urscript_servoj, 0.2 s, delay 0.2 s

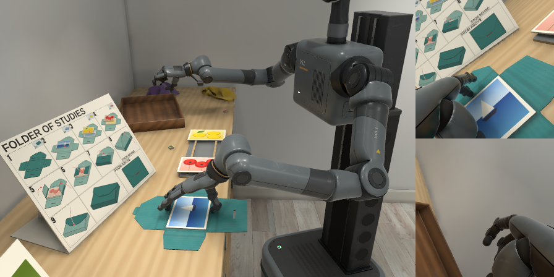R joints -12 58 13 110 29 -28 5, 590 -535 152, 61 -36 -71, 79 27 54, 35, tips 17 11 112, 27 81 113, 6 44 75, -13 40 67. L joints 17 39 0 91 -127 72 160, 596 263 11, 2 0 -100, -90 44 -2, 96, tips 17 -6 115, 33 -140 100, 6 -129 119, -22 -141 100. Torso joints 568. Base. Camera 752 1064 585, -21 -89 -40, -97 24 -3
servoj([-0.2090, 1.0177, 0.2265, 1.9235, 0.5052, -0.4830, 0.0836]) # right
rq_move(162) # right
set_thumb([0.017, 0.011, 0.112]) # right
set_index([0.027, 0.081, 0.113]) # right
set_middle([0.006, 0.044, 0.075]) # right
set_ring([-0.013, 0.040, 0.067]) # right
servoj([0.3040, 0.6852, 0.0030, 1.5952, -2.2206, 1.2532, 2.7942]) # left
rq_move(0) # left
set_thumb([0.017, -0.006, 0.115]) # left
set_index([0.033, -0.140, 0.100]) # left
set_middle([0.006, -0.129, 0.119]) # left
set_ring([-0.022, -0.141, 0.100]) # left
set_torso([0.568])
set_base([0.000, 0.000, 0.0000])

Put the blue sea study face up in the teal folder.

servoj([-0.2087, 1.0184, 0.2261, 1.9227, 0.5058, -0.4828, 0.0834]) # right
set_index([0.027, 0.082, 0.113]) # right
set_ring([-0.013, 0.040, 0.068]) # right
servoj([0.3546, 0.7105, 0.0159, 1.6392, -2.1813, 1.3364, 2.8211]) # left
set_thumb([0.017, -0.006, 0.116]) # left
set_ring([-0.021, -0.141, 0.101]) # left
set_base([0.000, 0.000, 0.0003])
